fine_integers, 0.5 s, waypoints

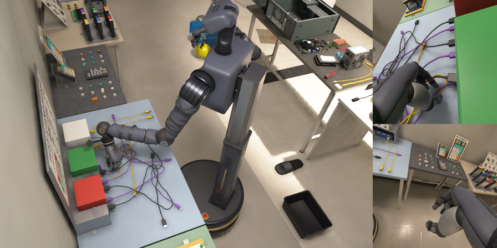R 367 -398 294, -9 18 -98, 90 43 0, 16, tips 15 25 125, 15 69 126, 7 43 74, -10 40 66, -22 39 60. L 390 477 27, 15 17 -97, 97 -20 11, 6, tips 15 -32 124, 15 -61 125, 6 -44 74, -10 -40 66, -22 -39 59. Base. Camera -358 1142 1423, 30 -60 -74, -87 -49 5
36659,-39771,29386,-15833,-25115,-1546,1606,1470,2486,12462,1505,6879,12553,661,4305,7355,-982,4036,6582,-2156,3938,5982,38951,47709,2726,-23759,-19597,-3477,597,1474,-3154,12412,1543,-6109,12523,622,-4393,7418,-977,-3980,6582,-2159,-3937,5935,0,0,0

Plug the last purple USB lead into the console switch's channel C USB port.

36665,-39808,29419,-15888,-25067,-1554,1550,1385,2567,12356,1493,6896,12552,656,4316,7378,-987,3950,6492,-2132,3917,5926,38717,48069,1654,-23759,-19568,-3478,611,1473,-3132,12416,1511,-6111,12527,618,-4393,7359,-979,-3983,6596,-2119,-3953,5932,-1,6,0
